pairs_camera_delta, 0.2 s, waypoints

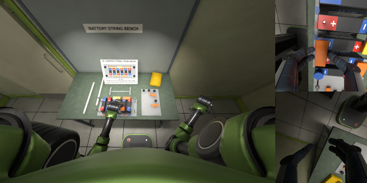R 501 153 816, 0 50 87, -90 37 -22, 40, tips 0 -29 146, 12 27 147, -12 28 147. L -168 169 886, 0 51 86, 2 -86 51, 33, tips 0 25 145, 12 -25 147, -12 -25 147. Base. Head 0 60. Camera 1834, 0 -50 -87

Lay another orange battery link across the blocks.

R: position x=+0 y=+0 z=+0 grip=-1 thumb thumb_x=+0 thumb_y=+1 thumb_z=+0 index index_x=+0 index_y=+0 index_z=+0 middle middle_x=+0 middle_y=+0 middle_z=+0 | L: grip=+5 thumb thumb_x=+0 thumb_y=+3 thumb_z=+0 index index_x=+0 index_y=-2 index_z=+0 middle middle_x=+0 middle_y=-2 middle_z=+0 | base forward=+0 left=+0 turn_left=+0.0 | head pan=+0.0 tilt=-0.1
